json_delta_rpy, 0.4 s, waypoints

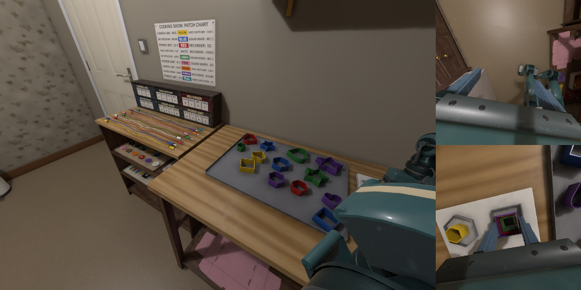R 72 -649 50, -10 20 -97, 90 44 0, 43. L 332 434 296, 0 0 -100, 0 -100 0, 110. Base. Head -32 33. Camera 105 -47 473, 71 -44 -55, -53 -85 0

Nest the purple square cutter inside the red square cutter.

{"right": {"position": {"x": 0.0, "y": -0.2, "z": -5.5}, "rotation": {"roll": -0.1, "pitch": -0.1, "yaw": 0.0}, "grip": 0.32}, "left": {"position": {"x": 0.0, "y": 0.0, "z": -0.4}}}
